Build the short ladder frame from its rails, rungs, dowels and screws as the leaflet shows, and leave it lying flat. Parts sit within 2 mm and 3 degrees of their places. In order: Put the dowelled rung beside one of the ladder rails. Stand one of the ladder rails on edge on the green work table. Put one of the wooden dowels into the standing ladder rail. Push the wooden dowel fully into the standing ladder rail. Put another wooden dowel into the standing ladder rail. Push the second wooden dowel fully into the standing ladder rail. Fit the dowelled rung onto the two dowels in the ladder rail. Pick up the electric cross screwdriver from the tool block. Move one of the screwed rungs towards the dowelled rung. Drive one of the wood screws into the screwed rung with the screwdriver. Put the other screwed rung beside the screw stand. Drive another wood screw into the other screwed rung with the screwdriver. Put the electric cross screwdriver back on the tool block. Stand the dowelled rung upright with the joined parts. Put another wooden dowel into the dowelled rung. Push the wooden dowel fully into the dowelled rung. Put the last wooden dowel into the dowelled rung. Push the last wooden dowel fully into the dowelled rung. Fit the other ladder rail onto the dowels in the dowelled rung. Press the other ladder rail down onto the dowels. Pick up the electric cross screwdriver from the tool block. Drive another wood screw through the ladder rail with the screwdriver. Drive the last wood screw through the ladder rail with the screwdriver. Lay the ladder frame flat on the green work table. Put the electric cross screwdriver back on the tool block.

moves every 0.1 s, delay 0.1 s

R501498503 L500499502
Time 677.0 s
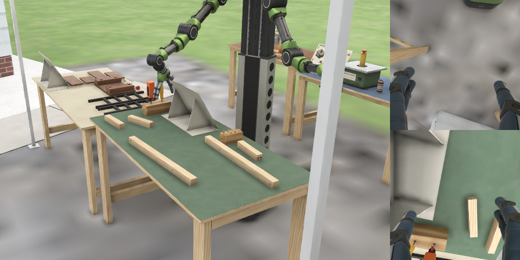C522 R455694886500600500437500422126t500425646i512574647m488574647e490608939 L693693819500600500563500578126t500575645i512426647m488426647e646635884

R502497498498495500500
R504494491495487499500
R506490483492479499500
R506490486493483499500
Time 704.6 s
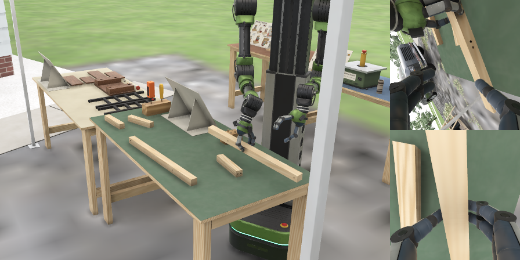C522 R572721752516598511572481567029t500477644i512523646m488523647e573649842 L608698738431556454560580507055t500536645i512464646m488464646e680652839

R527484485514477484500 L496522527507458514500t500504501i500497501m500497501
R524488487514481485500 L496520527507462514500
R522490487514486487500 L497517524506468512500i500494501m500494501
R518491489510492491500 L499512518504477509500
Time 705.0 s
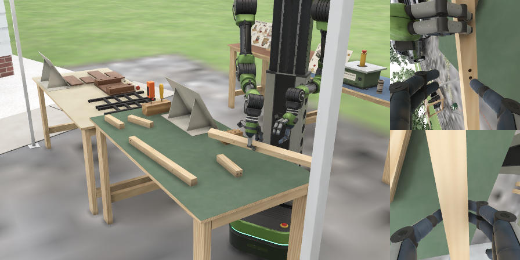C522 R582716747527591532547458578029t500477644i512523646m488523647e573641825 L607705746451551429535586537056t500537645i512463647m488463647e689650840

R511493493506496495500 L500506511
hold
hold
R499498502499500499500
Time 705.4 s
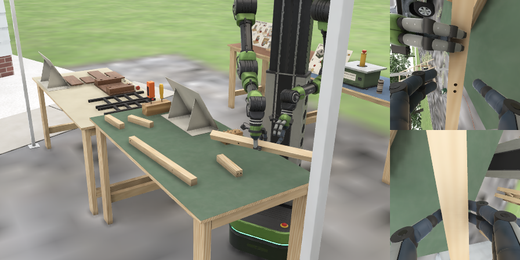C522 R586715744530586541540450576029t500477644i512523646m488523647e574638819 L607708749460550423524587544059t500539645i512462647m488462647e691650839

hold
hold
hold
hold
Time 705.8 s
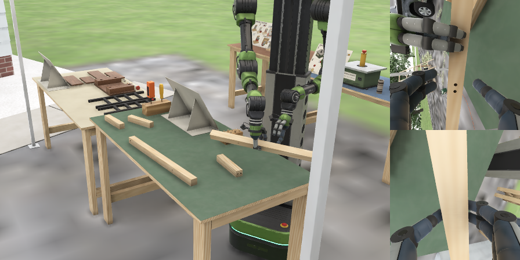C522 R586715745530586541540450577029t500477644i512523646m488523647e573638820 L607708750459550423524587544059t500539645i512462647m488462647e691650839

L499499501
hold
hold
L496506493497499502500
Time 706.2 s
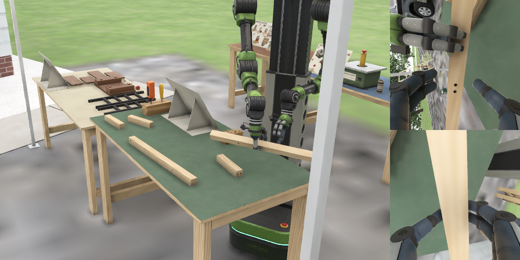C522 R586715745530586541540450577029t500477644i512523646m488523647e573638820 L607708749459550423524587544059t500539645i512462647m488462647e691650839

L493514485495499504500
L490518478495499504500
L488517477496500503500
L489513480
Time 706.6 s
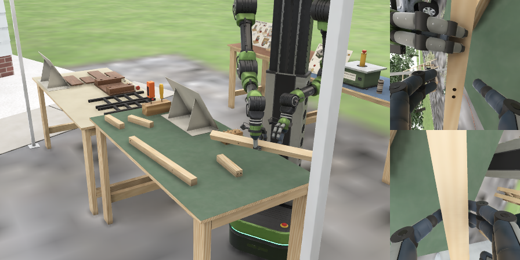C522 R586715745530586540540450577029t500477644i512523646m488523647e573638820 L605712744458545421520589540059t500539645i512462647m488462647e686651836

L491509484
L495505491
hold
L499500500
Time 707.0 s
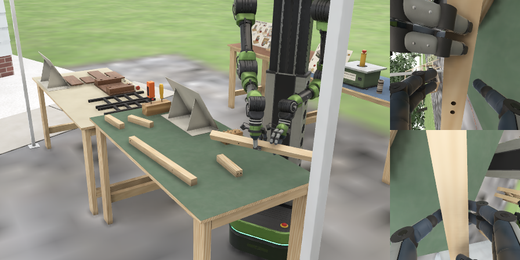C522 R586715744530586540540450577029t500477644i512523646m488523647e573638820 L602716738458543420520590539059t500539645i512462647m488462647e682652833

Lt500496500i500504500m500504500
Lt500495500i500505500m500505500
Lt500495500i500505500m500505500
Rt500532484m500469486 Lt500495500i500505500m500505500
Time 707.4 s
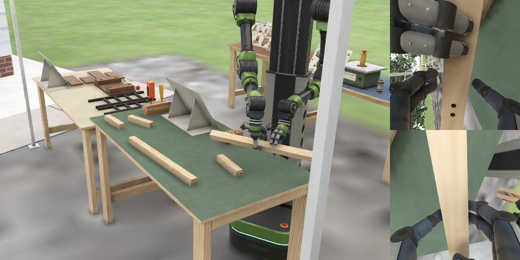C522 R586715745530586541540450577029t500477644i512523646m488523647e573638820 L602716738458543420520590539052t500535646i512466647m488466647e682652833

Lt500495500i500505500m500505500
L500499502t500495500i500505500m500505500
Lt500495500i500505500m500505500
Lt500495500i500505500m500505500
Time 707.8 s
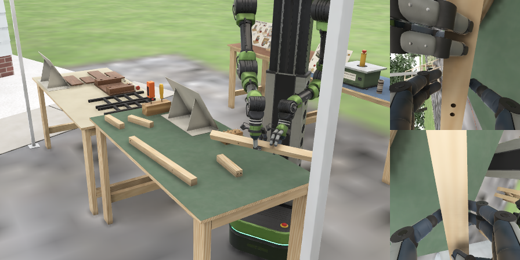C522 R586715744530586540540450577029t500477644i512523646m488523647e573638820 L602716738458543420520590539041t500529646i512471647m488471647e682652833

Lt500495500i500505500m500505500
Lt500495500i500505500m500505500
Lt500501500i500502500m500501500
Lt500486495i500510497m500511497
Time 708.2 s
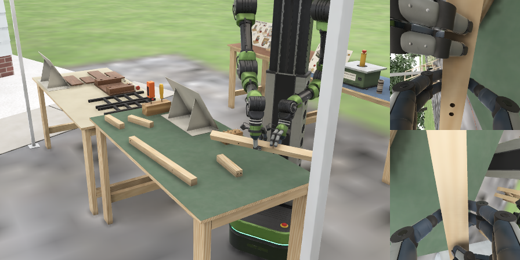C522 R586715744530586540540450577029t500477644i512523646m488523646e573638820 L602716738458543420520590539033t500526646i512475647m488475647e682652833

Lt500472487i500521492m500521492
Lt500463480i500529488m500529488
Lt500465482
Li500529488m500529488
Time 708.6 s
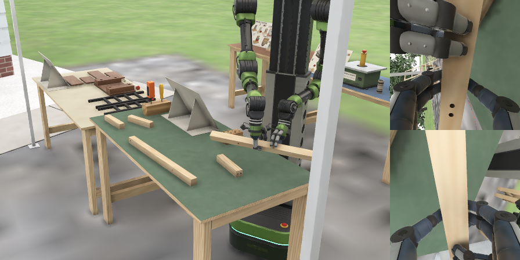C522 R586715745530586541540450577029t500477644i512523646m488523646e573638820 L602716738458543420520590539029t500523644i512477646m488477646e682652833

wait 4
L500498502
hold
hold
hold
R500500501t500517494i500484495m500483495
Rt500501500i500499500m500499500
Rt500499500i500501500m500501500
Rt500498500i500503500m500503500
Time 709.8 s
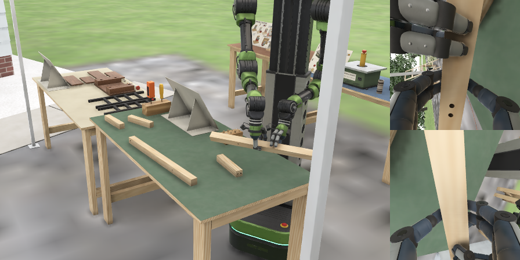C522 R586715744531586541540450577032t500475645i512524646m488524647e573638820 L602716738458543420520590539029t500523644i512477646m488477646e682652833

R500499502t500497500i500503500m500503500
Rt500492500i500508500m500509499
Rt500487500i500512500m500512499
Rt500490501
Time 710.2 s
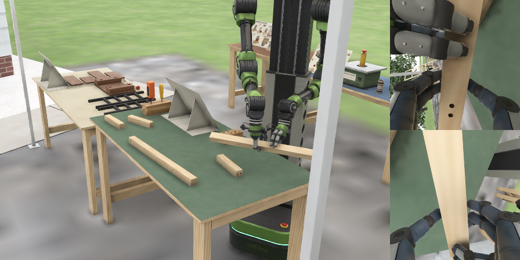C522 R586715745531586540540450577048t500467645i512532646m488533646e573638820 L602716738458543420520590539029t500523644i512477646m488477646e682652833

Rm500505500
hold
Rt500499500
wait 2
R496488496 L511502507503495501500
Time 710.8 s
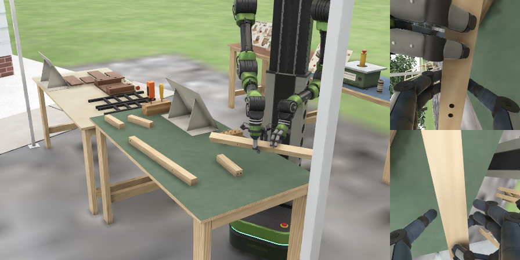C522 R586715745531586540540450577060t500461645i512538646m488538646e573638820 L602716738458543420520590539029t500523644i512477646m488477646e682652833

R492476491 L524507513506490501500
R488466486 L539512521511483500500
R489467486 L548514526514479500500
R492476491 L554515531517475499500
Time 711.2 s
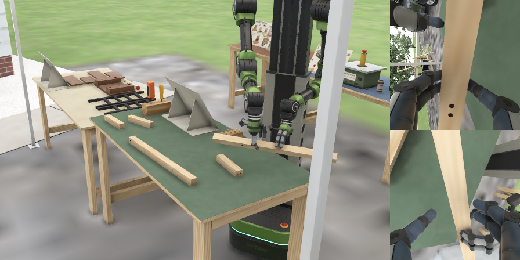C522 R583706740531586540540450577060t500461645i512538646m488538646e572636817 L613719744471552420512585551029t500523644i512477646m488477646e687651837

L555514534518472499500
R498496501501500500500 L552511536519470498500
L547508537520469498500
L539503536520469498500
